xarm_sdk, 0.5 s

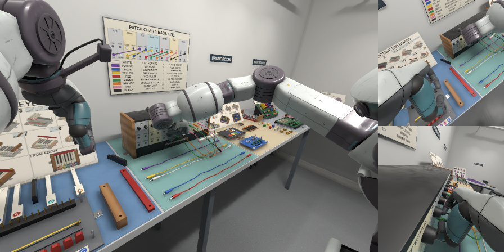R 874 -56 63, 34 -22 -91, -1 -97 23, 7, tips 24 39 133, 26 78 135, 9 55 93. L 627 383 237, -23 -14 -96, -96 17 21, 8, tips 24 -38 133, 26 -79 135, 9 -55 93. Base. Camera 226 441 450, 70 -62 -36, -64 -76 7
right.set_servo_cartesian([874.5, -56.5, 63.3, 165.6, -19.5, 4.4])
right.set_gripper_position(50)
right.move_thumb(24.2, 38.8, 132.9)
right.move_index(26.2, 77.8, 135.3)
right.move_middle(8.9, 54.5, 92.6)
left.set_servo_cartesian([627.2, 383.5, 236.7, 167.8, -9.7, -97.7])
left.set_gripper_position(60)
left.move_thumb(23.9, -37.8, 132.9)
left.move_index(26.1, -78.7, 135.2)
left.move_middle(8.8, -54.6, 92.8)
base.move(0.0, 0.0, 0.0)

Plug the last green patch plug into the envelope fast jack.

right.set_servo_cartesian([865.9, -58.0, 60.3, 165.6, -19.1, 5.5])
right.move_thumb(23.5, 38.1, 133.0)
right.move_index(26.1, 78.5, 134.7)
right.move_middle(8.9, 54.6, 92.0)
left.set_servo_cartesian([627.1, 383.4, 236.7, 167.8, -9.7, -97.7])
left.set_gripper_position(59)
left.move_thumb(23.9, -37.9, 132.9)
left.move_index(25.6, -79.5, 135.4)
left.move_middle(8.8, -54.6, 92.9)
base.move(0.0, -0.1, 0.0)
